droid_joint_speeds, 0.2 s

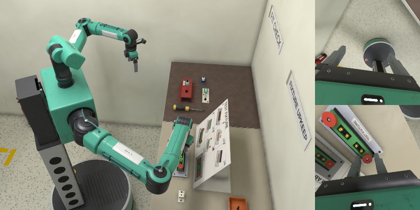R joints 78 60 -89 108 -98 84 19, 541 -319 61, -1 0 -100, -51 86 0, 35. L joints 96 62 -85 120 98 -98 59, 484 291 228, 0 0 -100, 0 -100 0, 110. Torso joints 622. Base. Camera 41 -1209 1437, 26 65 -71, 92 -39 -2

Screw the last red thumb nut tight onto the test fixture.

[0.00, 0.01, 0.00, 0.01, 0.00, -0.01, -2.13, 0.68, 0.00, 0.00, 0.00, 0.00, 0.00, 0.00, 0.00, 0.00, 0.000, 0.000, 0.000, 0.00]
